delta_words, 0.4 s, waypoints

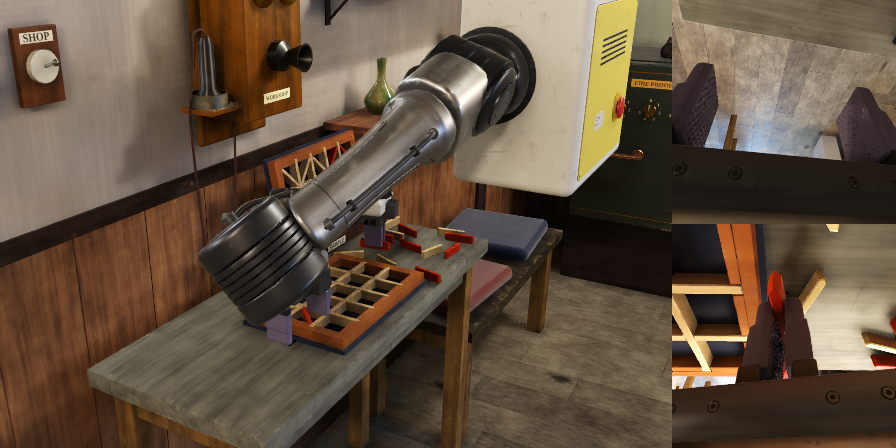R 82 599 1503, 0 100 0, 34 0 94, 7. L -58 529 999, 1 100 1, 52 -1 85, 94. Camera 668, 0 35 94, 100 1 0

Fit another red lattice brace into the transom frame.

R left 41 near 140 ccw 15 close 7 L right 0
